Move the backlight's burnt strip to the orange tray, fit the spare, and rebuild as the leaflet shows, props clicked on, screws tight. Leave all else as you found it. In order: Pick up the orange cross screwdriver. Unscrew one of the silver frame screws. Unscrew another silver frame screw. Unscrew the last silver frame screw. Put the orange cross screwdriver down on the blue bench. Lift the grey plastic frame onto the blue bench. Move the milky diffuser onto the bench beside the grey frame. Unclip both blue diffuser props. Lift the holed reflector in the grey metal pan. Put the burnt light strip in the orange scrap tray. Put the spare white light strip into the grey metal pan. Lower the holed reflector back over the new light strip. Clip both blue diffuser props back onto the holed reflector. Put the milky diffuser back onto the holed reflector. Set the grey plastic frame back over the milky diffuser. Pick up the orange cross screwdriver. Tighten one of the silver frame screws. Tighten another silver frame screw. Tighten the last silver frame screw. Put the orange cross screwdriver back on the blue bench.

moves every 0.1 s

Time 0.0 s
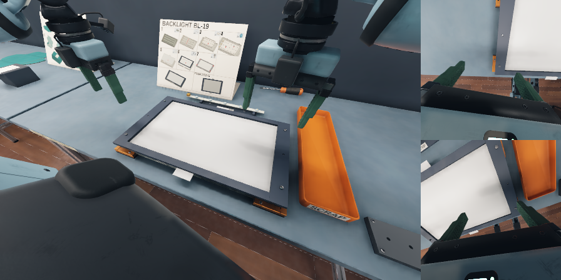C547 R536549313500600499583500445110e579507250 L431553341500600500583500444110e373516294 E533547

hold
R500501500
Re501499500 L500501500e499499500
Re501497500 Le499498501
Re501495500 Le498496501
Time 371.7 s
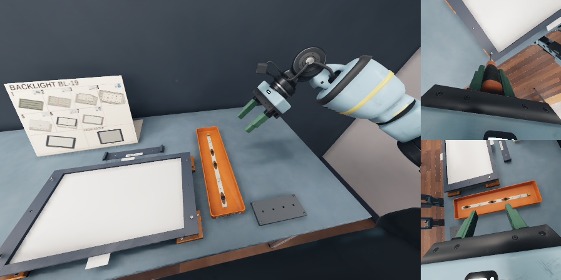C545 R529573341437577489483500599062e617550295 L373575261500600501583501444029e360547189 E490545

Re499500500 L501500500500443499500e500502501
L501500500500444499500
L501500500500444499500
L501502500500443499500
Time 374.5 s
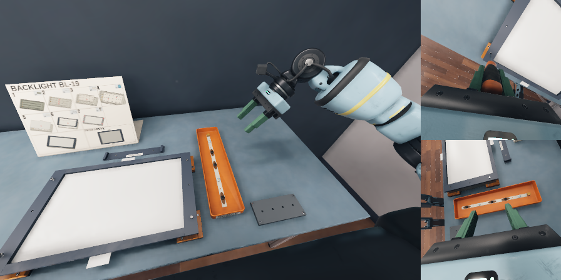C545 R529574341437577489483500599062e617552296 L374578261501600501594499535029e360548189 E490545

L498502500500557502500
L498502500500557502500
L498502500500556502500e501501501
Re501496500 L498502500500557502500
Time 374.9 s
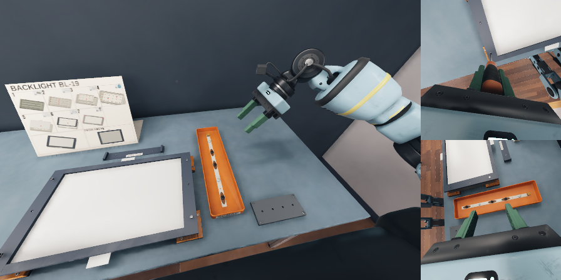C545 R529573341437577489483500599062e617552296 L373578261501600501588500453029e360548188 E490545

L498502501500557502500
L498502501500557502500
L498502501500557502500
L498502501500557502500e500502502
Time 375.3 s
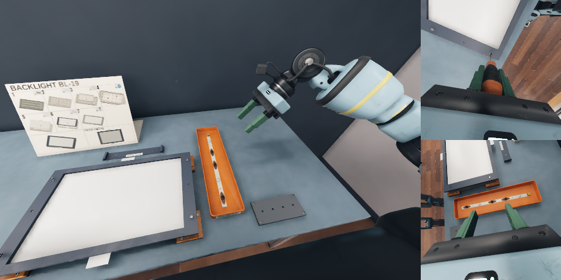C545 R529573341437576489483500599062e617550295 L373578261501600500523500403029e360547189 E490545

L499502502500558502500
L499502502501559501500
L499502501501559501500
L500502501501560501500
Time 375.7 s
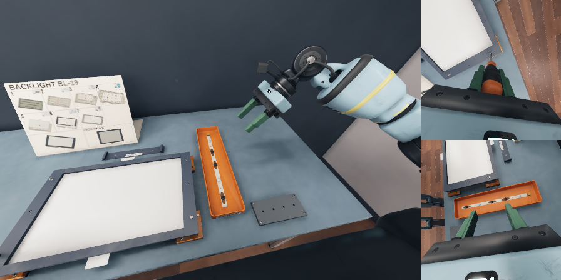C545 R529572340437577489483500599062e617550295 L373577261501600500440501420029e360546189 E490545

L500501501501554502500
L500497501500533501500
L499493501500506501500
Re500500499 L499493500501476500500e500502503
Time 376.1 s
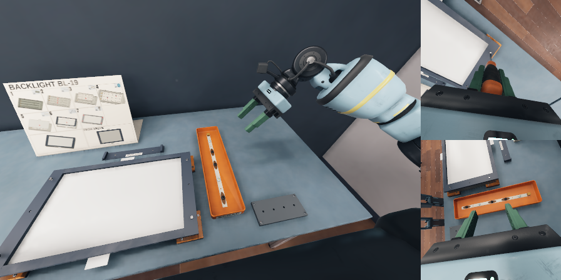C545 R529572340437577489483500599062e617550295 L373575261500600500418500443029e360546189 E490545

L500496499501454499500e501502501
L500499499500444499500e501501500
L500501499499441499500
L500500499500442500500
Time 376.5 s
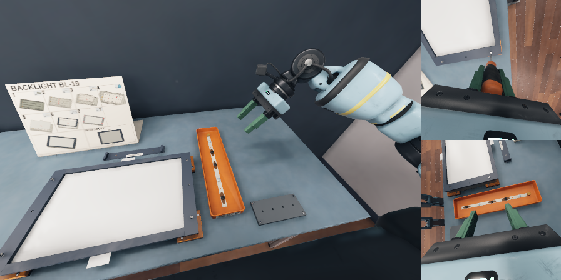C545 R529574341437577489483500599062e617551295 L373576261500600501487501401029e360548190 E490545

L500500499500443500500
L500500499500443499500
L500500499500443499500
L501500499500444499500e501502500
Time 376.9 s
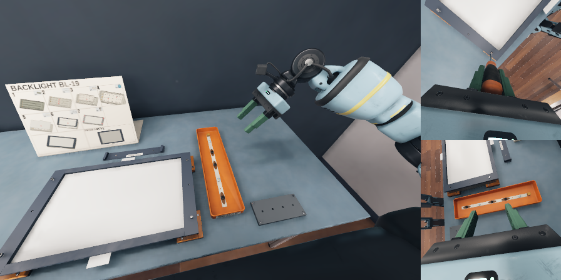C545 R529574341437577489483500599062e617551296 L373576261500600501558501418029e360547189 E490545

L501501499500444499500
L501500499500443499500
L501500500500443499500
Re499500500 L501501500500443499500e500502501
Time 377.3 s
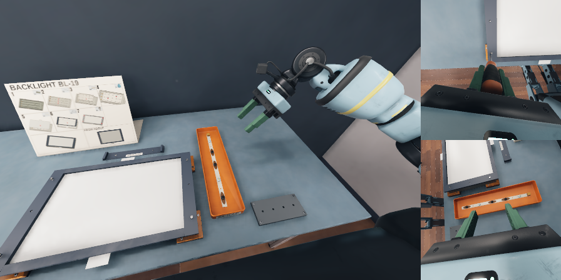C545 R529573341437577489483500599062e617551295 L373576261500600501600500501029e360547189 E490545

L501500500500443499500
L501500501500444500500
L501501501500444499500
L501500501500444499500
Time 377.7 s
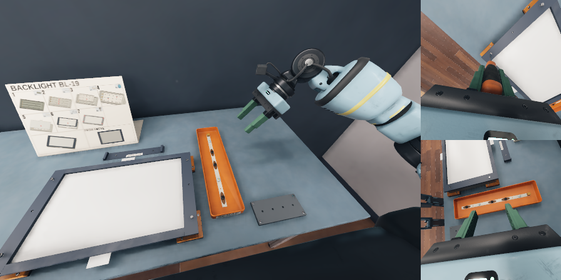C545 R529574341437577489483500599062e617551296 L374576261500600501565499576029e360547189 E490545

L501500500500443499500
L501500501500443499500e500501501
Re500498500 L500500501500443499500
L500500501500444500500e500501501
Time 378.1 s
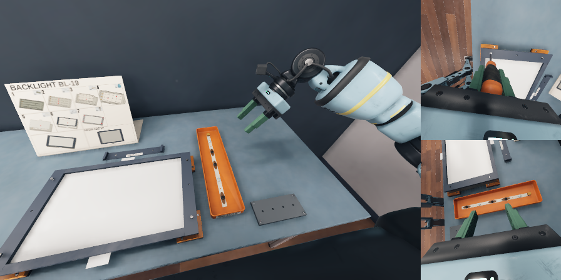C545 R529573341437577489483500599062e617551296 L374576261500600501486499599029e360547189 E490545

L500500501500444500500
L500502501500449499500
L499503501500469500500
L500506500500489500500
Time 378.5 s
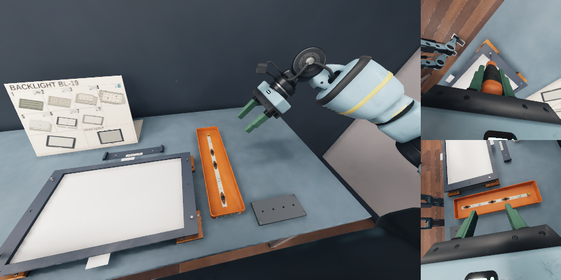C545 R529573341437577489483500599062e617551295 L374577261500600500433500574029e360546189 E490545

L500504500
hold
hold
L500502500500504500500
L500502500500524500500
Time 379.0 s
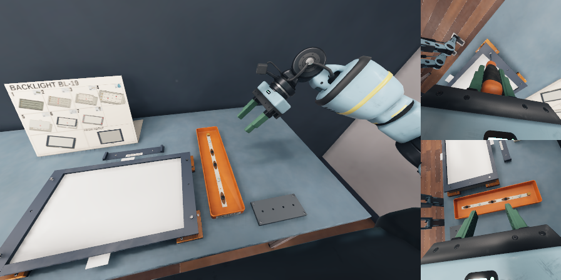C545 R529573341437577489483500599062e617551295 L374577261500600500434500575029e360546189 E490545

Re499500500 L500502499500546501500e500503499
L500502499500556501500
L500502499500557501500
L499502499500557501500
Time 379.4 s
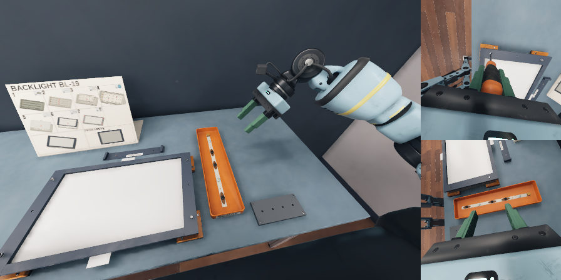C545 R529574341437577489483500599062e617552296 L374578261500600501503499600029e360547189 E490545

L499502499500557501500
L499502499499557501500e501502500
Re500498500 L498502499499557501500
L498502499500557501500e501502500
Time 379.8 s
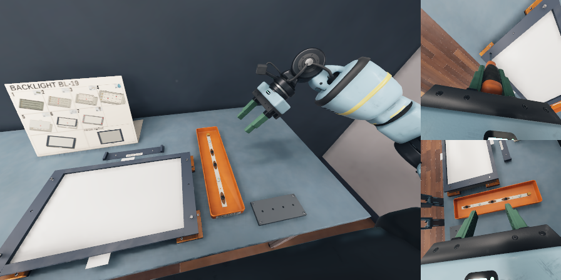C545 R529574341437577489483501599062e617551296 L374578261500600501577499563029e360547189 E490545

L498502499500557501500
L498502499500557501500
L498502500500557502500
Re499500500 L498502500500557502500e500502502
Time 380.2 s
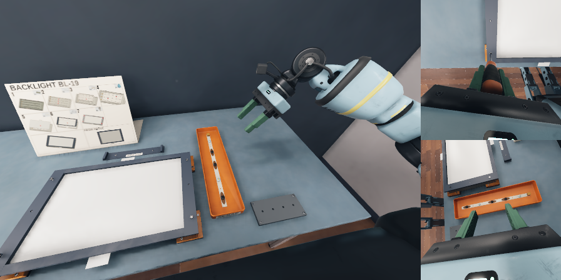C545 R529573341437577489483500599062e617551295 L374578261501600501598499483029e360547188 E490545

L498502501500557502500
L498502501500556502500
L498502501500556502500
L498502501500557502500
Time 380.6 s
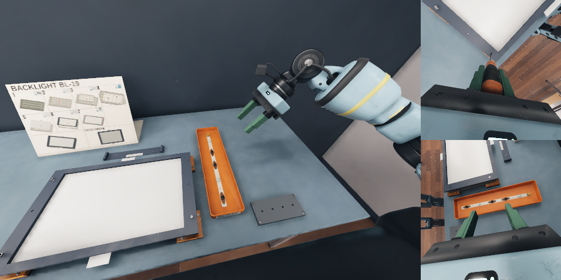C545 R529574341437577489483500599062e617552296 L373578261501600501561500421029e360548189 E490545

L498502501500557502500e501501502
Re501496500 L499502501500557502500
L499502502500558502500
L499502502500559502500
